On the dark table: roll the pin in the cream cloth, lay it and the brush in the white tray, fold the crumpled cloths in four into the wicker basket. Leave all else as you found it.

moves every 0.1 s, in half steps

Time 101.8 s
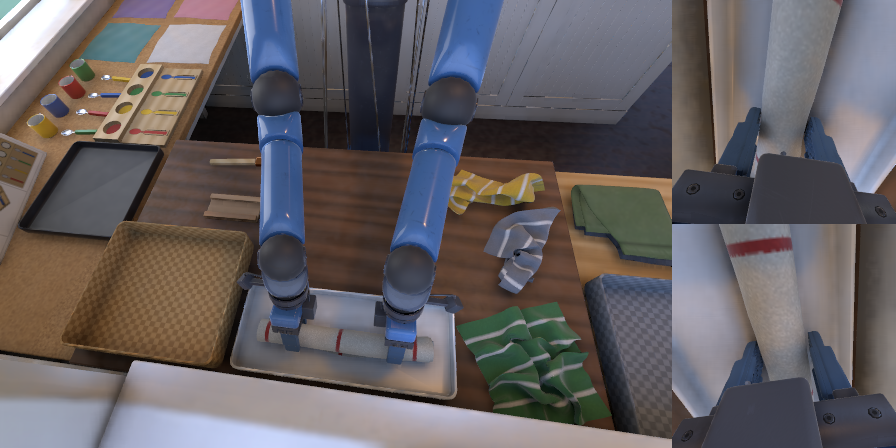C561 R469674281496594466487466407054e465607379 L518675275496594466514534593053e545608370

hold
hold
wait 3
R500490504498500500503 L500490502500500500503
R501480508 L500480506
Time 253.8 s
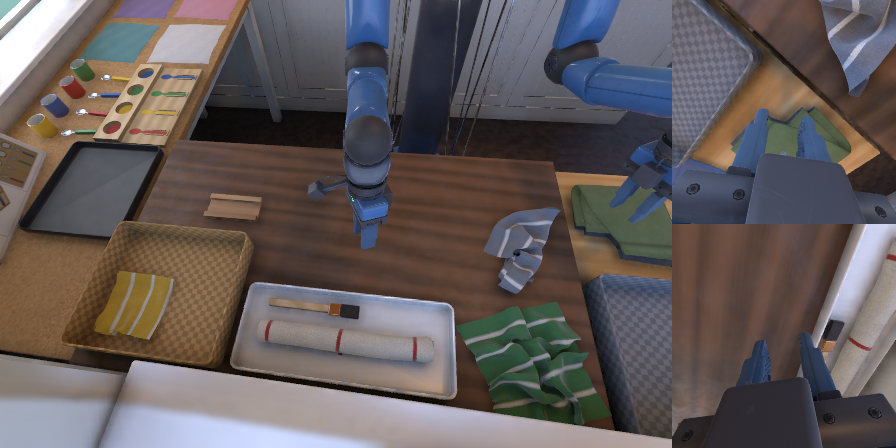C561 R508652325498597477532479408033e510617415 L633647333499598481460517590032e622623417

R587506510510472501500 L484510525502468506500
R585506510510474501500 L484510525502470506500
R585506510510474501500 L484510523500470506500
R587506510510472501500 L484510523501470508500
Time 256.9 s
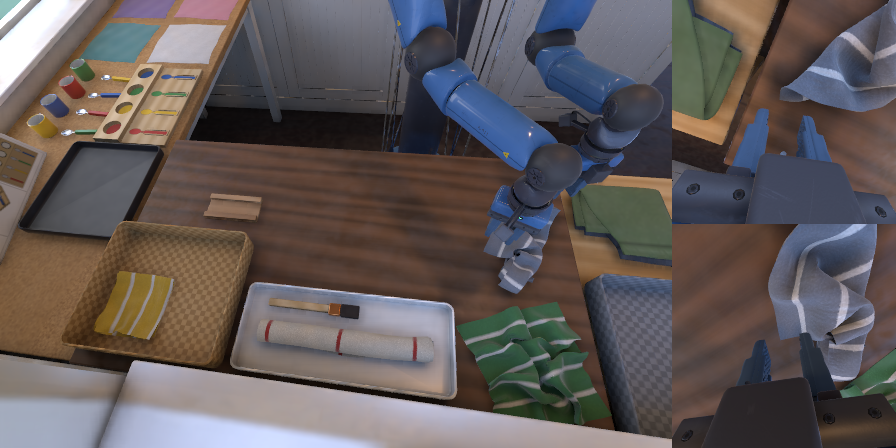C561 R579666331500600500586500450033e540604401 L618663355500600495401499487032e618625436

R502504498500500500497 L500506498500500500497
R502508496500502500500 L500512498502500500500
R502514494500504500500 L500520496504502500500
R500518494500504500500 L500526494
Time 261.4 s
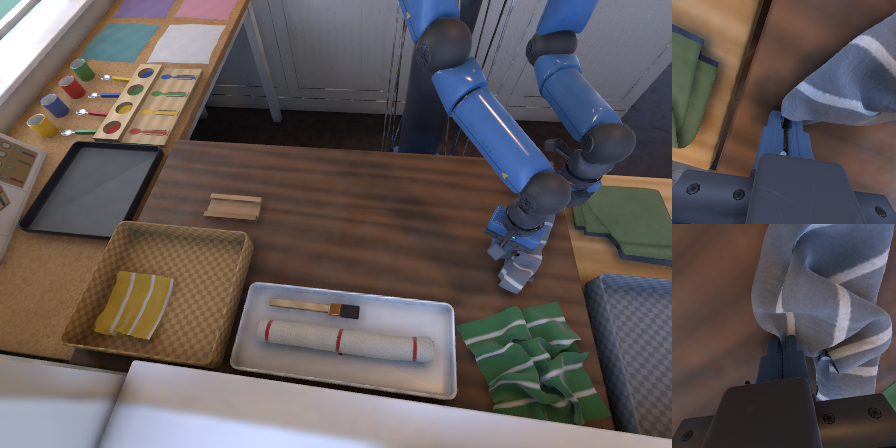C561 R581679327500600500584500445006e544596394 L616679353500600500401500490008e618625433

R506504496 L492506499
R506506496 L492506499500500500497
R504504498
R502504500500500500497
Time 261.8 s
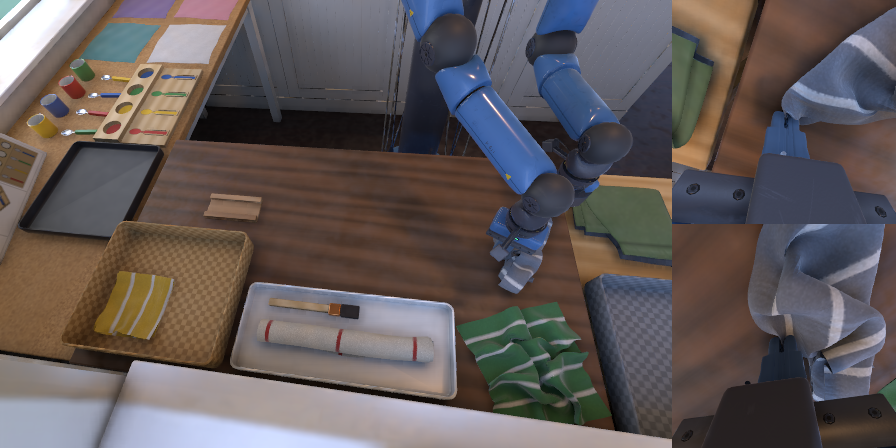C561 R582679327500600500584500445003e545594392 L615679353500600499401500490002e618625433

L498506500502500500500
R500506500
hold
hold
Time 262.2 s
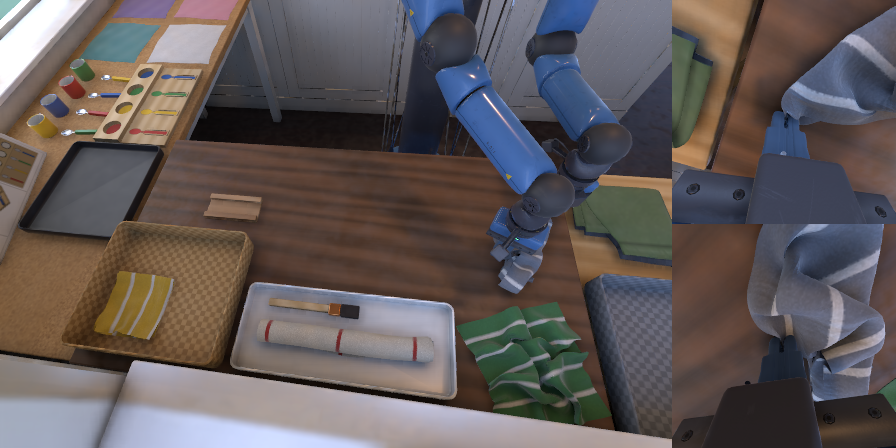C561 R582679327501600500584500445002e545593392 L614679353500600500401500490002e618625432

R498496500500502502500 L502496502500506500500
R496482502498504502500 L502484504498512500500
R496466502494504500500 L502470504496516500500
R494458504494506500500 L500460504494520500500
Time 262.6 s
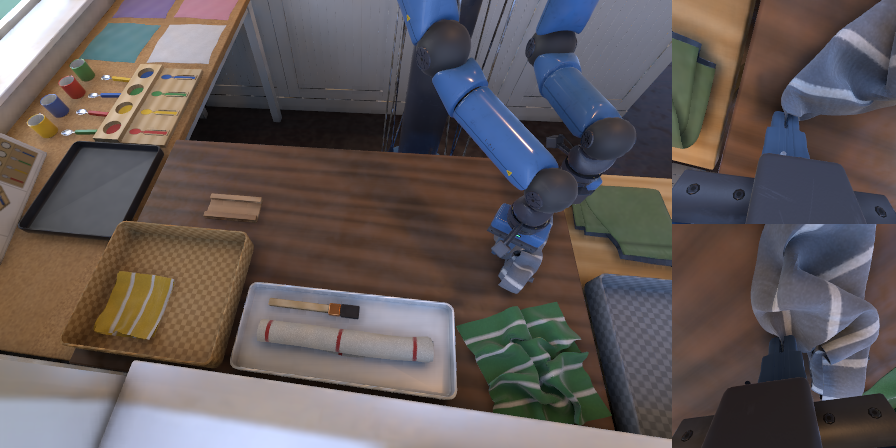C561 R581675327500600498582499443002e543598396 L615675353500600498400500497002e618625434

R492464507494508502500 L500464506494526498500
R490474507494508500500 L502474506494528498500
R490480507494510500500 L502480504494528498500
R490480505494510500500 L500480500494528496500
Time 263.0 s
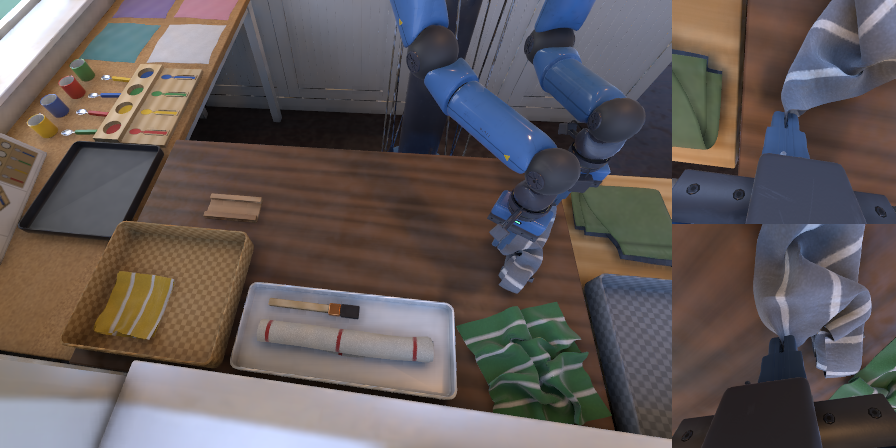C561 R579669328499600493578497438002e541604401 L615669354500600493402501518002e618625437

R490480503494508500500 L500480500494528496500
R488480505494508500500 L502480504494528498500
R488480507492510501500 L502480504494528498500
R488480507494510500500 L500480504494530496500
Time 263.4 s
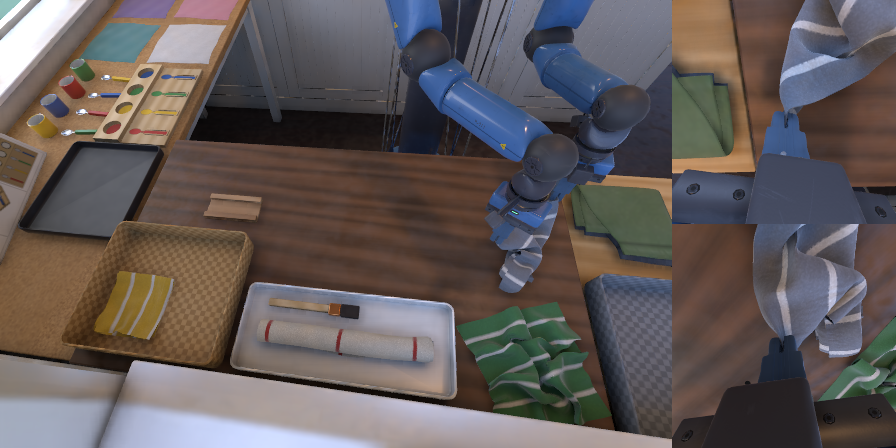C561 R577664329498599488574493433002e538607406 L615664355500599488408504538002e618625439

R490480505494508498500 L500480502494530496500
R488480505494508498500 L500480502494528498500
R490484505494508500500 L500484502494522498500
R494488504496506500500 L500488502496516498500
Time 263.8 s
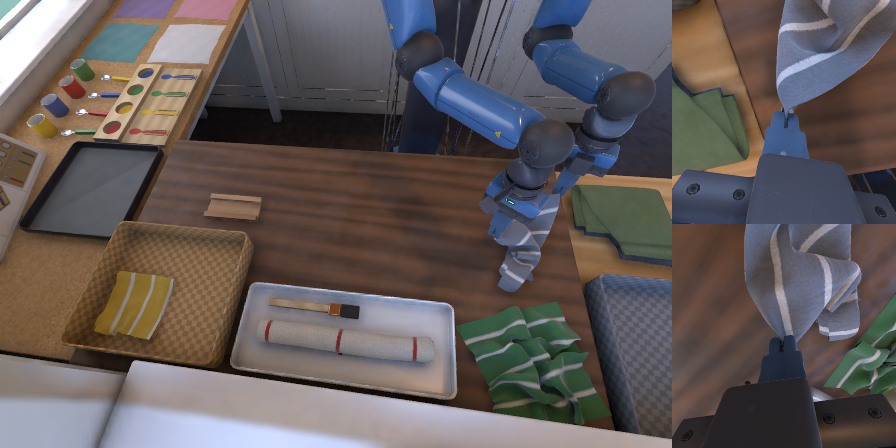C561 R575660330498599484570490429002e536610409 L615660355499599484418508556002e618625441

R498494502
hold
hold
hold
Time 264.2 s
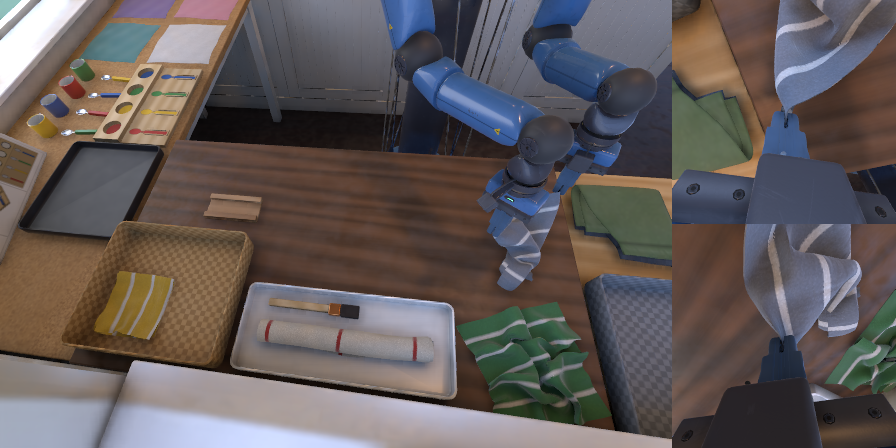C561 R575659330498599483569489428002e536610409 L615659355498599483419509559002e618625441

hold
hold
hold
R492490503498504500500 L496490498496508498500
R482480503494510498500 L490480495494514498500
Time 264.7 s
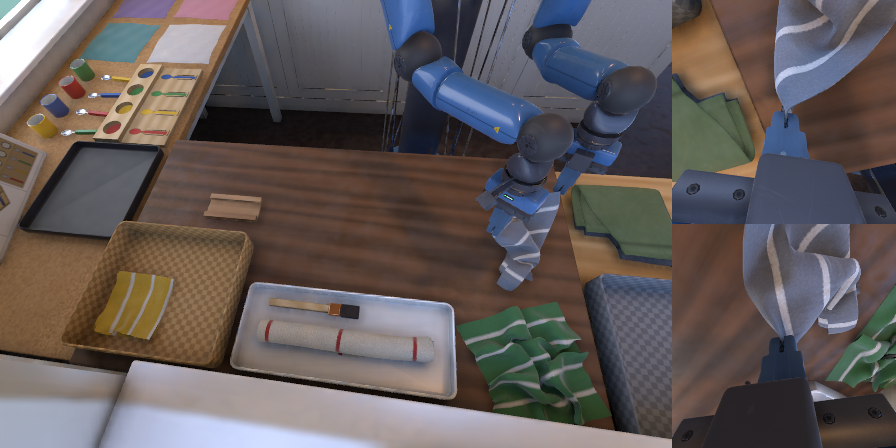C561 R574658331498598482567488427002e536611410 L615658355498598482422510561002e618625442

R470472508492514497500 L483470491492522497500
R463464511490518497500 L479462487489526493500
R460460509488520497500 L477458488487528493500
R460460509488520497500 L477458488488530495500
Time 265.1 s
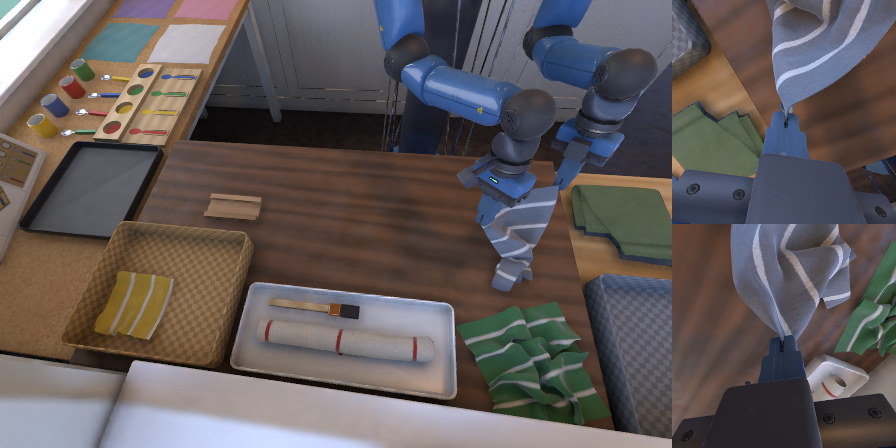C561 R566650332497596474556480420002e532615415 L610650352498596474436519574002e618625441

R460460509490520497500 L479460487487530493500
R461460511490520495500 L479460487487530493500
R460458509488518495500 L477460488487530493500
R460460509488518497500 L475458488487528493500
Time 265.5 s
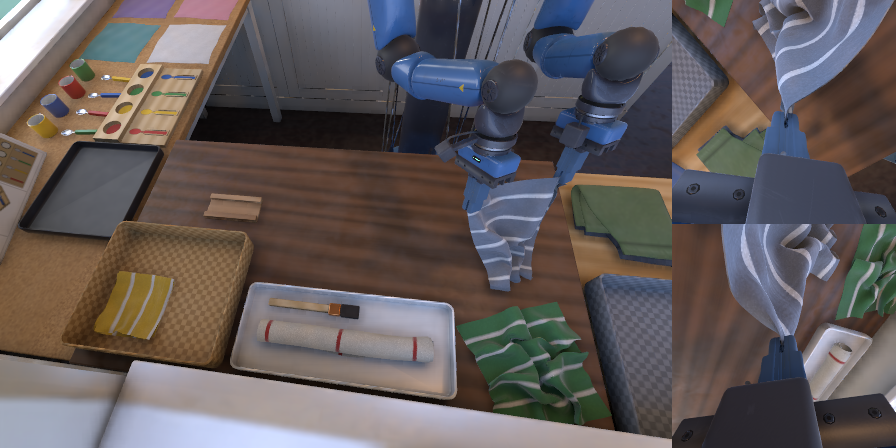C561 R557641334497594466544470415002e527618420 L605641349497594465455530584002e618625439

R458460509490520495500 L471458486489524493500
R457460509489518493500 L465460484489522493500
R455460509489518493500 L463460482487520493500
R454460507487518493500 L463458482487518493500
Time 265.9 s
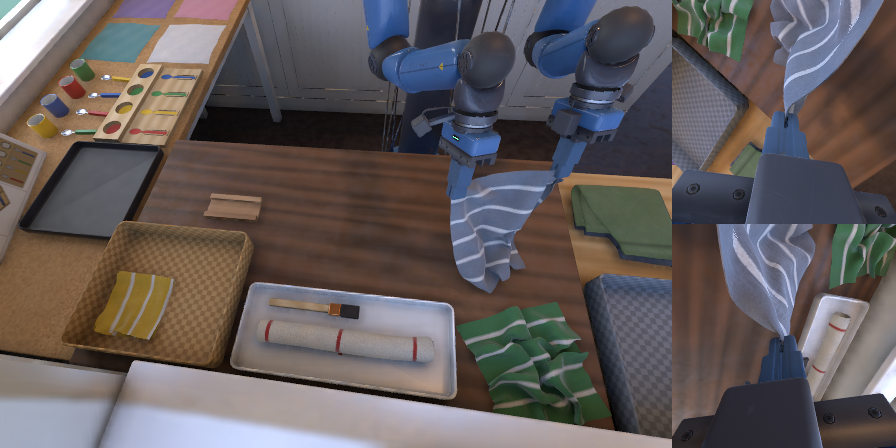C561 R547632336496591458529461413002e524620424 L598632346496591458472539587002e617625434

R454460507487518493500 L463460482489520491500
R455460509489518493500 L465460482487520491500
R457460509489518493500 L463458482487520493500
R456460507487518493500 L463458484487518493500
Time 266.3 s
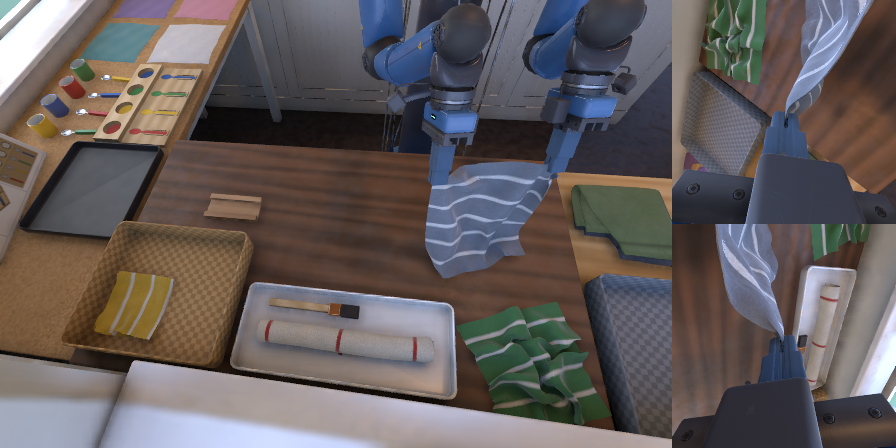C561 R537623338496587451515452414002e520621426 L590623342495587450488549586002e614625428

R454460507487518493500 L463460484487518491500
R455460509489518493500 L463460484489518491500
R455460509490514495500 L459460489490514495500
R455460509490510495500 L457460493490510497500
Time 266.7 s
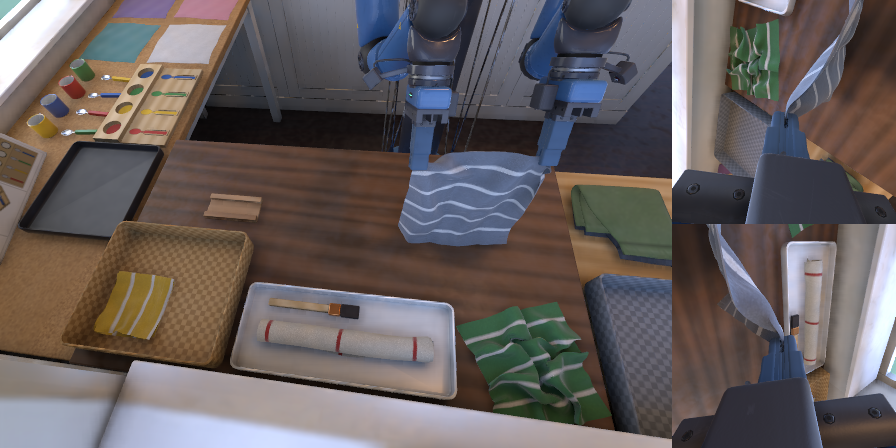C561 R527614340494583444502444417002e518622428 L581614339493583444500556583002e610624422

R455460509488508495500 L456460495488508497500
R453460509488508497500 L456460495488506497500
R453462509490508497500 L456462495490506497500
R457462509490508495500 L458462495490506497500
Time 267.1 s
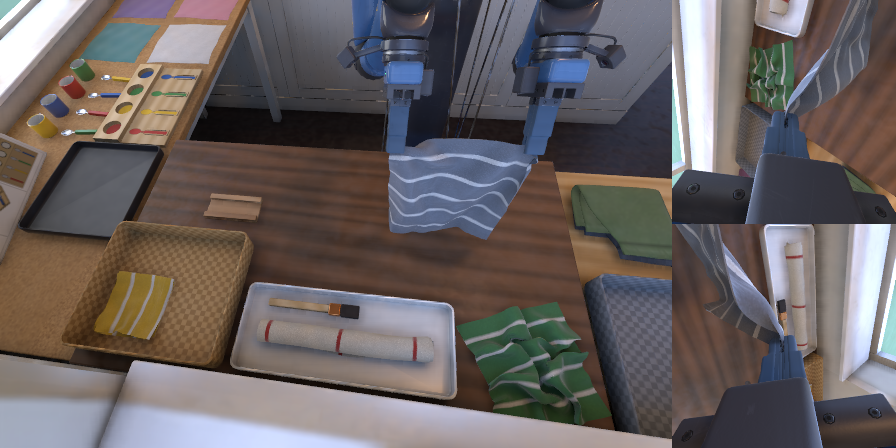C561 R517606342493578438495437422002e515622428 L571605338493578438506563578002e604622417

R464468506492508497500 L466470494492504497500
R474478506494506498500 L476480498494504498500
R486488503 L488488499
hold
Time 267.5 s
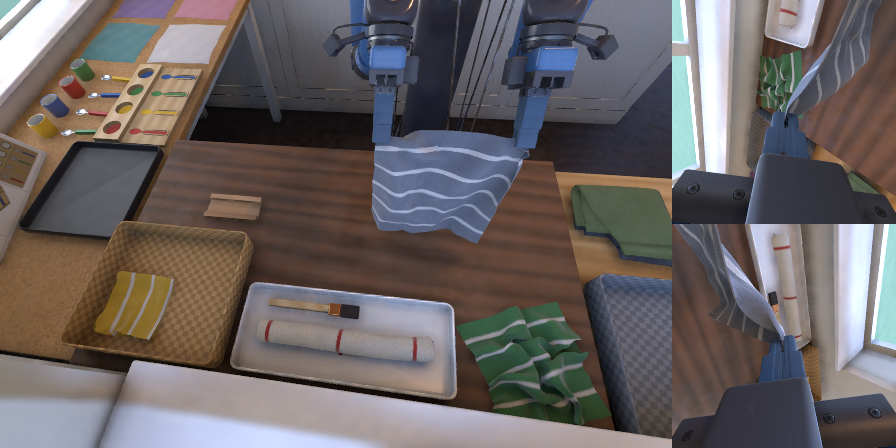C561 R512602343492576435492435425002e513622428 L567602337492575435508566575002e601620415

hold
hold
hold
hold
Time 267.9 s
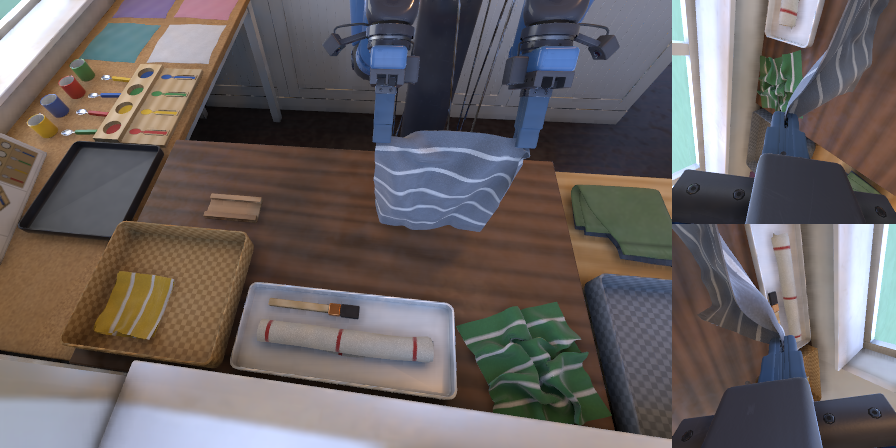C561 R512602343492576435492435425002e513622428 L567602337492575435508566575002e601620415

hold
hold
hold
hold
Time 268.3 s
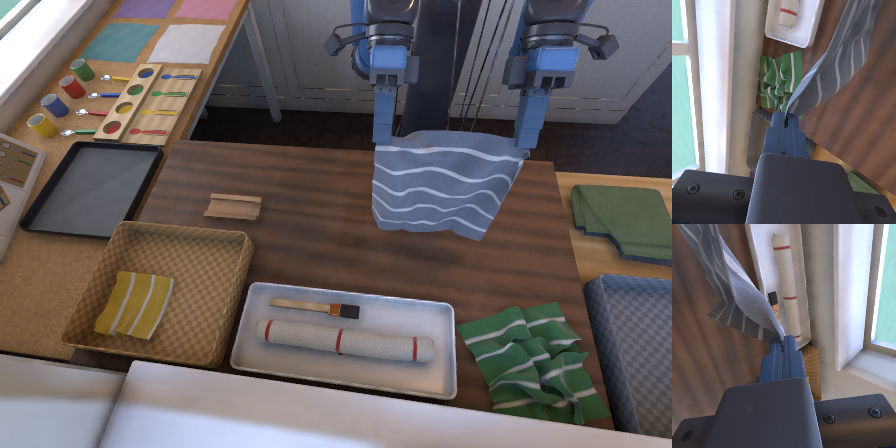C561 R512602343492576435492435425002e513622428 L567602337492575435508566575002e601620415

hold
hold
hold
hold
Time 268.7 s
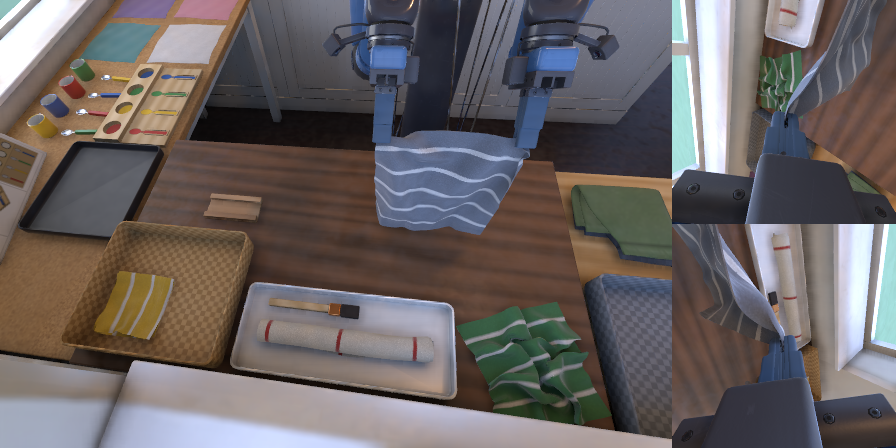C561 R512602343492576435492435425002e513622428 L567602337492575435508566575002e601620415

hold
hold
hold
hold
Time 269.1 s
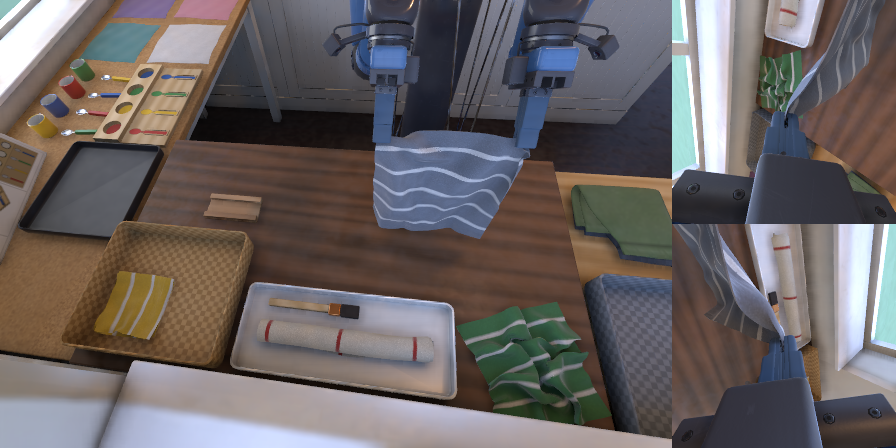C561 R512602343492576435492435425002e513622428 L567602337492575435508566575002e601620415

hold
hold
hold
hold
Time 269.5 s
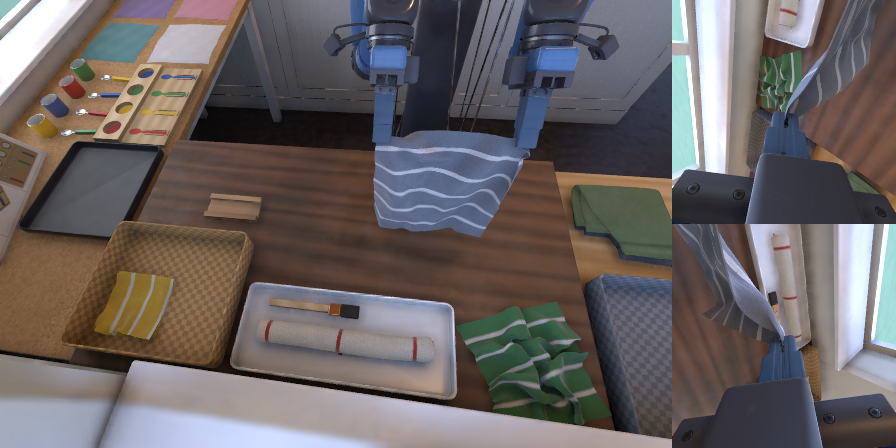C561 R512602343492576435492435425002e513622428 L567602337492575435508566575002e601620415

hold
hold
hold
hold
R498504504498500498500 L502502504498500500500
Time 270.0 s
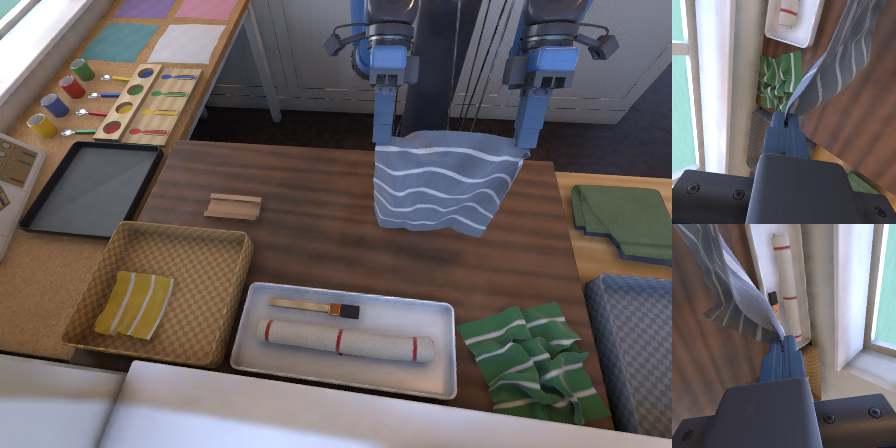C561 R512602343492576435492435425002e513622428 L567602337492575435508566575002e601620415

R499508510 L505506510
R497510516496500500500 L507512516498500498500
R497514520496500500500 L507514518496500498500
R495516522496500500500 L507516520496500500500
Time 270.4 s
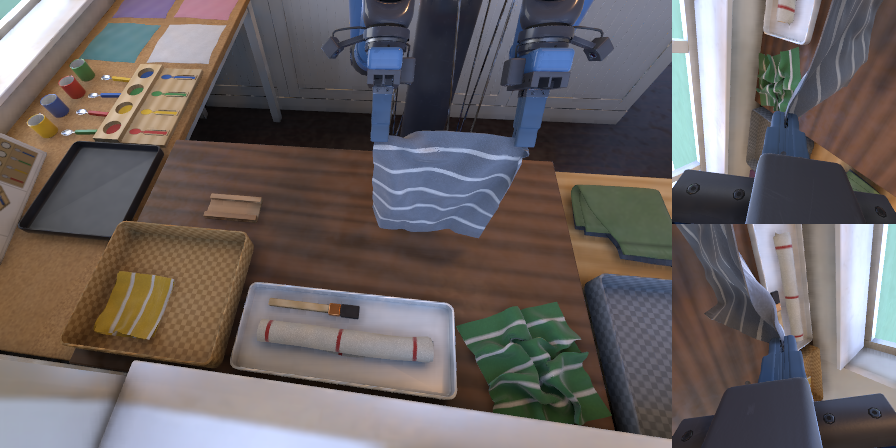C561 R511605347493574433492433426002e513624434 L568604341493574433508567573002e603622419

R495518522496500500500 L507516520496500500500
R495518520496500500500 L509518519496500500500
R495516518496500500500 L509516517496500500500
R497512516 L507514514
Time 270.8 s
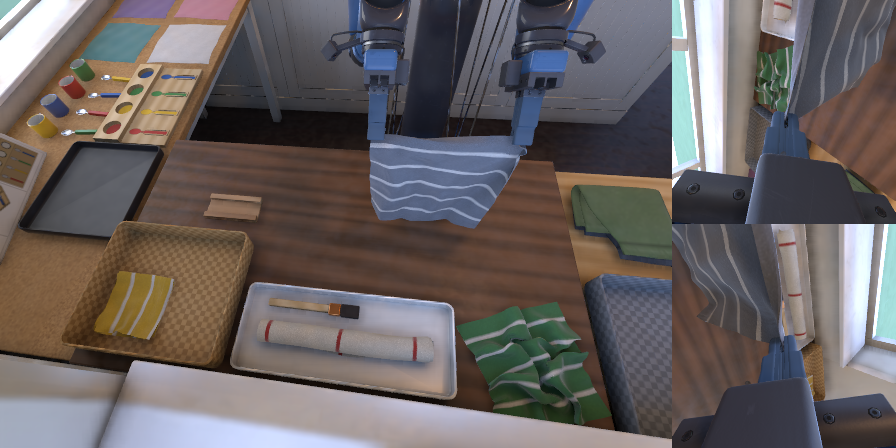C561 R510608351493572431492431428002e512625444 L570608344492572431508569572002e608624427

R497510512498500500500 L505510510
L502504506
R498502502
hold
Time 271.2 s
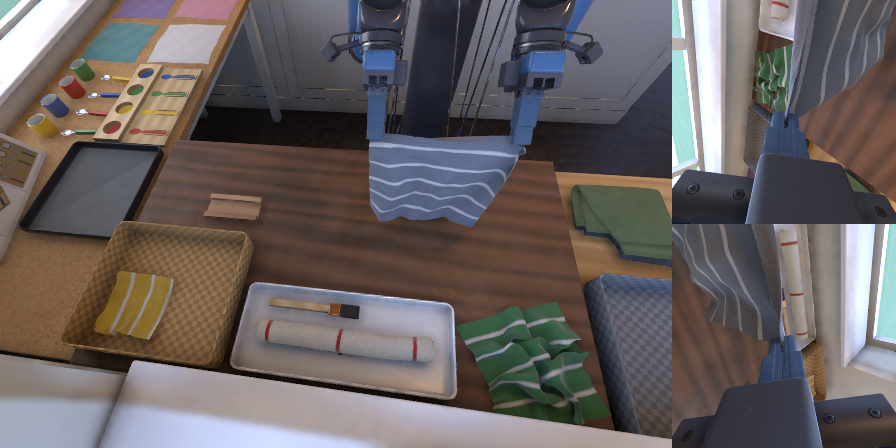C561 R510609352493572431492430429002e512625448 L570609346492572431508569572002e610625429

hold
hold
hold
hold
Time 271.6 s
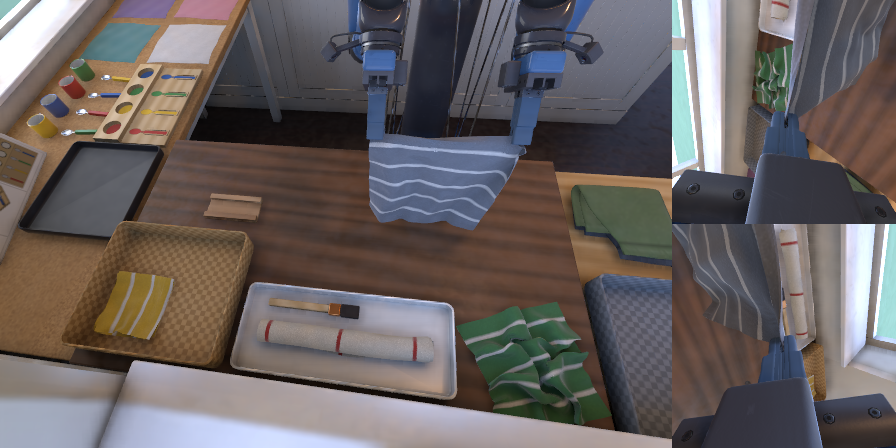C561 R510609352493572431492430429002e512625448 L570609346492572431508569572002e610625429

hold
hold
hold
hold
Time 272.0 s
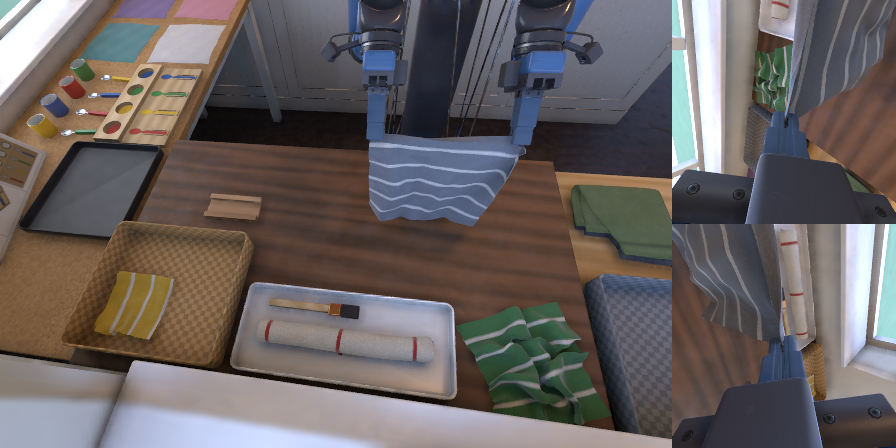C561 R510609352493572431492430429002e512625448 L570609345492572431508569572002e610625429

hold
hold
hold
hold
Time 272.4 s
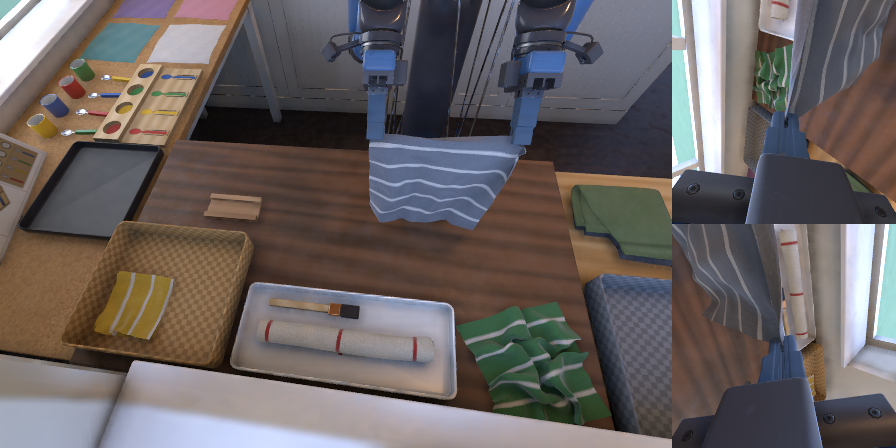C561 R510609352493572431492430429002e512625448 L570609345492572431508569572002e610625429

R500506504 L500508504
R500514506502502500500 L500516506
R500522504504502500500 L502524506502500500500
R500526500506500500500 L502528500504500500500
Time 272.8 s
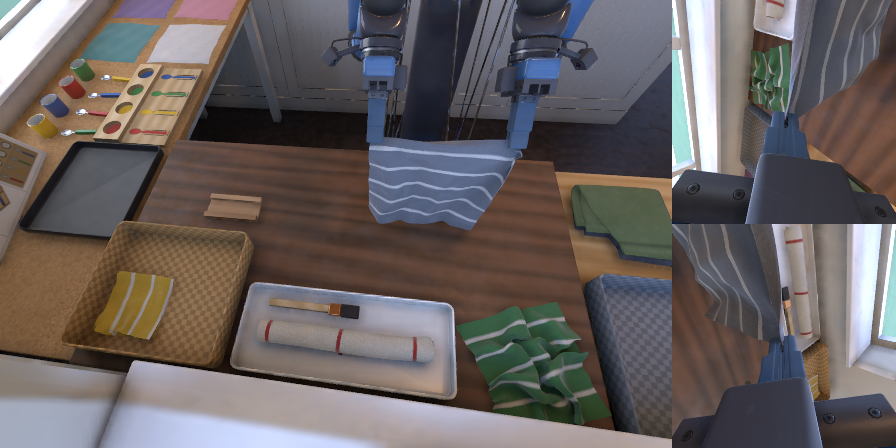C561 R510613353493573432491432427002e511625450 L570613346492573432508568572002e612625431

R499528488506500500500 L499528486504500500500
R496526474504502500500 L498526474506500500500
R496524468504502500500 L496524468506500500500
R496524470506500500500 L496524468504500498500
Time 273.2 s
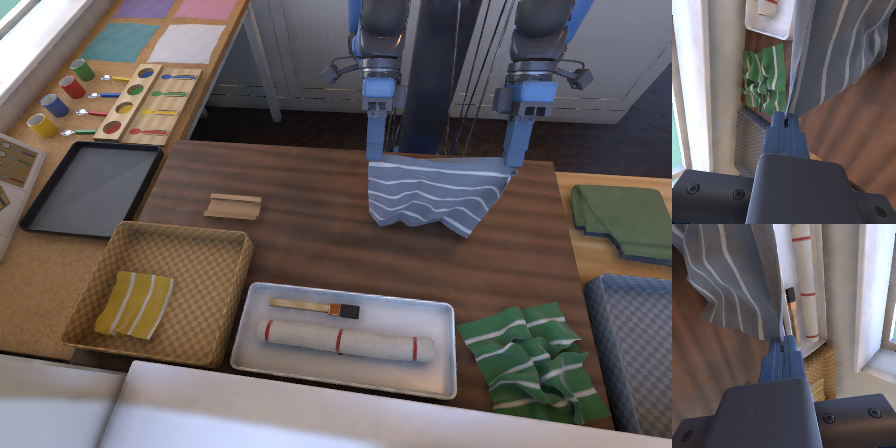C561 R510619348493576435491435425002e512625448 L570619341493576435508565575002e611625430

R496524472506500500500 L498524472504500498500
R496524472504500500500 L498524474504500500500
R496524472504500500500 L498522472504500500500
R496524472504500500500 L498522472504500500500
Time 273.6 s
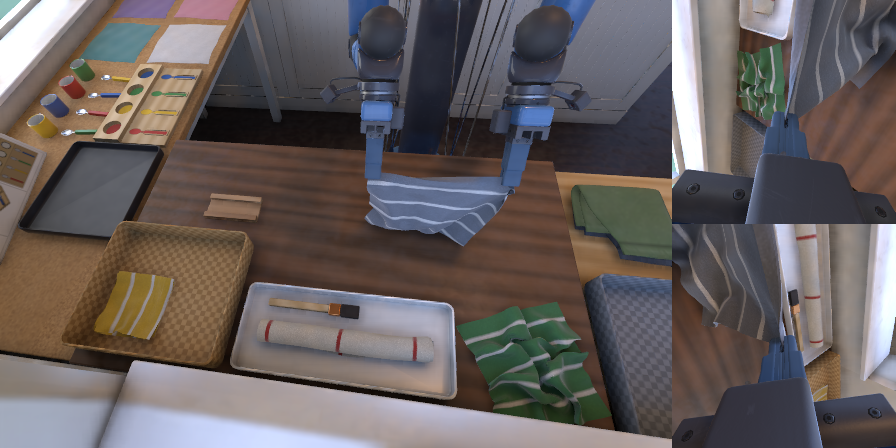C561 R509624341493578438491438422002e512625443 L569624335493578438509563577002e610624426

R496524472504500500500 L498524472504500500500
R496524472504500500500 L498526472504500500500
R496526472504500500500 L498524472504500500500
R496524472504500500500 L496524472504500500500
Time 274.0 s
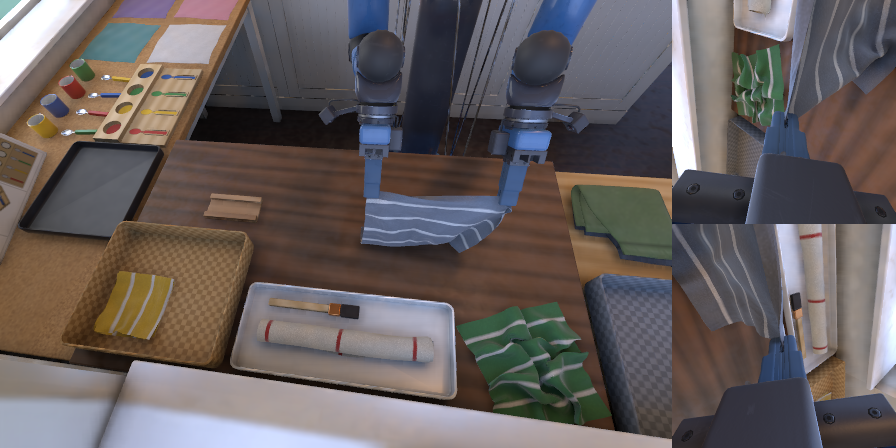C561 R508630335494580441491440420002e511624439 L568630328493580440509560579002e609624423

R496522472504500500500 L498524472504500500500
R496524472504500500500 L498524472504500500500
R496524472504502500500 L498524472506500500500
R496526472504502500500 L498524472
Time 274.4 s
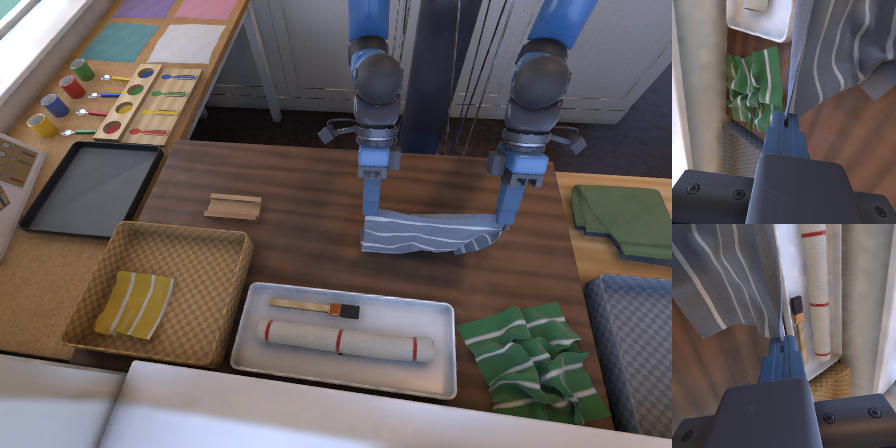C561 R508636329494582443490443418002e511623434 L568636322494582443509557582002e607622419

R496526472504500502500 L498524470504500498500
R494524472504500500500 L498524472504500498500
R494524472504500500500 L496524472504500500500
R496522472504500500500 L496524472504500500500
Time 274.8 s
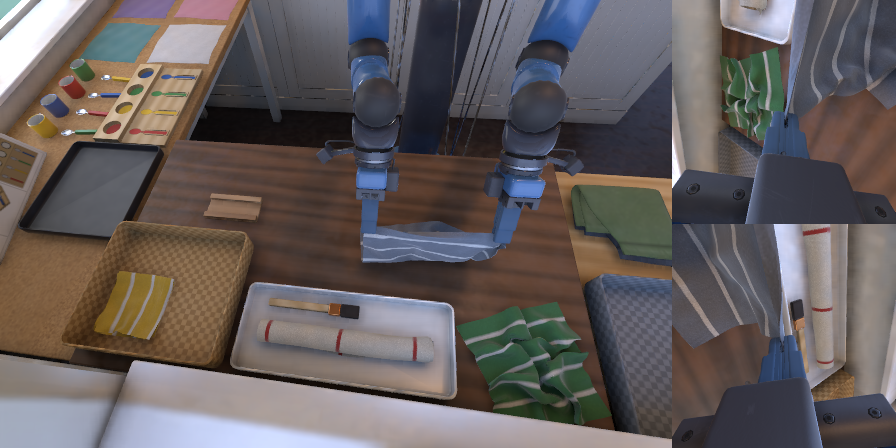C561 R507641322494584446490446417002e511622429 L567641315494584446509554583002e605621414

R496524472504500500500 L498524472504500500500
R496524472506500500500 L498524472504500500500
R496524472 L498524472504500500500
R496522472504500500500 L498524472504500500500
